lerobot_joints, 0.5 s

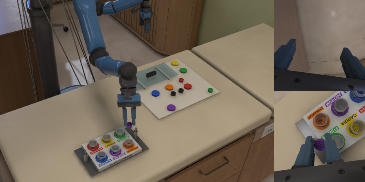R joints 79 29 89 -11 -90 -161, 159 -819 883, -9 -49 -87, -98 18 0, 25. L joints -18 22 93 0 -115 18, 529 67 816, 0 0 -100, 0 100 0, 94. Torso joints 598. Base. Camera -171 -1821 1925, 26 73 -63, 95 -30 4
{"right_j1.pos": 78.7, "right_j2.pos": 28.5, "right_j3.pos": 89.4, "right_j4.pos": -10.7, "right_j5.pos": -89.9, "right_j6.pos": -161.0, "right_grip.pos": 27, "left_j1.pos": -18.2, "left_j2.pos": 21.9, "left_j3.pos": 93.0, "left_j4.pos": 0.0, "left_j5.pos": -114.8, "left_j6.pos": 18.2, "left_grip.pos": 100, "t1.pos": 598.2, "forward.pos": 0.0, "left.pos": 0.0, "turn_left.pos": 0.0}

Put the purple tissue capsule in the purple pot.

{"right_j1.pos": 87.5, "right_j2.pos": 39.3, "right_j3.pos": 70.6, "right_j4.pos": -7.7, "right_j5.pos": -80.8, "right_j6.pos": -165.8, "right_grip.pos": 25, "left_j1.pos": -18.2, "left_j2.pos": 21.9, "left_j3.pos": 92.9, "left_j4.pos": 0.0, "left_j5.pos": -114.8, "left_j6.pos": 18.2, "left_grip.pos": 100, "t1.pos": 598.1, "forward.pos": -0.1, "left.pos": 0.2, "turn_left.pos": 0.0}
